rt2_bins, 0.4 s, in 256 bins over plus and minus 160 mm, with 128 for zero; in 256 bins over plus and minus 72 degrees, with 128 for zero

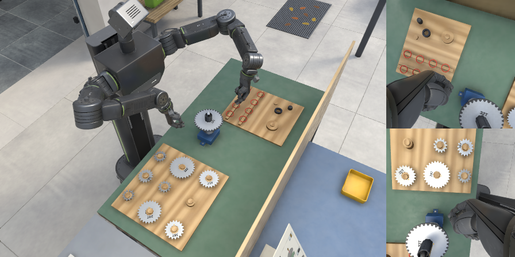R 396 -14 190, 43 75 -51, -27 -43 -86, 0, tips 20 61 89, 18 69 105, 2 66 107, -8 27 57, -17 28 51. L 492 224 198, -25 -78 -57, -18 -54 82, 0, tips 20 -62 87, 18 -69 106, 3 -70 105, -8 -27 57, -17 -29 51. Base. Camera 1067 -626 1259, -45 44 -78, 74 67 -4

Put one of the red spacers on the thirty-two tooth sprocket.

0 144 113 131 123 129 151 255 128 128 128 128 128 128 128 128 128 128 128 128 128 128 128 128 128 128 128 128 128 254 128 128 128 128 128 128 128 128 128 128 128 128 128 128 128 128 128 128
